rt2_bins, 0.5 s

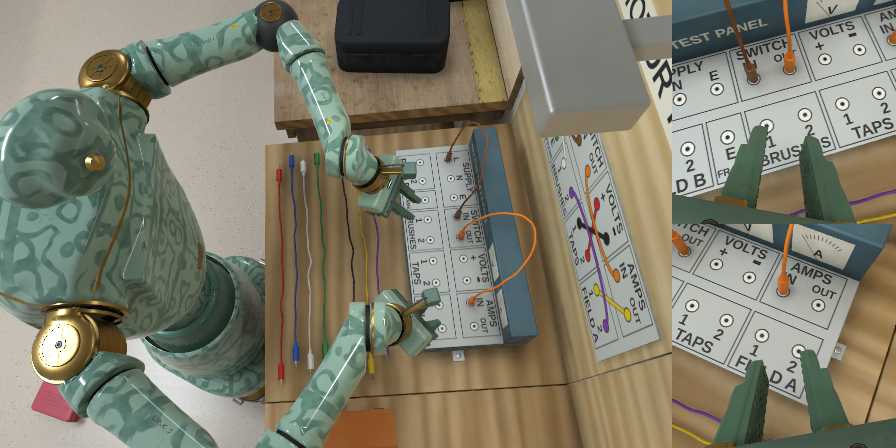R 616 -185 148, 52 22 -82, 56 -82 13, 26. L 612 41 149, 57 -15 -81, -45 -88 -15, 26. Base. Camera 513 -391 1109, -5 39 -92, 100 -6 -8

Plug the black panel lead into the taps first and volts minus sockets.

0 96 128 119 75 168 158 195 96 165 119 177 171 96 195 128 128 128
